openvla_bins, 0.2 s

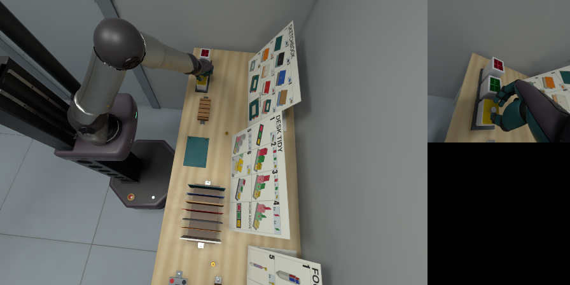R -61 -330 978, -3 33 94, 49 -82 30, 20, tips 15 29 124, 23 65 126, 6 64 125, -10 40 66, -21 39 59. Base. Camera 881, 1 -36 -93

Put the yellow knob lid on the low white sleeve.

128 117 98 128 128 128 95 128 118 128 128 137 128 128 138 128 128 128 128 128 128 128 128 128 128
